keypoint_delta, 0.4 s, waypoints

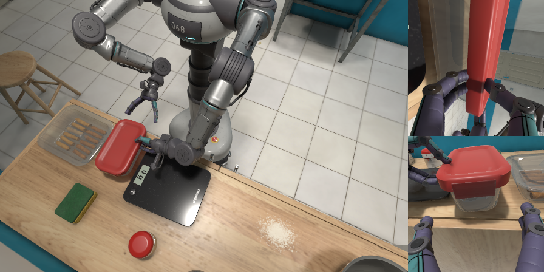R -204 607 377, -32 29 -90, -94 0 33, 83, tips 0 -50 96, 8 49 97, -8 49 97. L -191 588 272, -88 35 31, -34 -94 11, 11, tips 0 12 95, 8 -10 97, -8 -10 97. Camera 657, 0 89 45, 100 0 0

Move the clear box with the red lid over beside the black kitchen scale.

R499508498500499501500499501i500500500m500500500 L500508500503511498496490501t500467472i500531477m500531477
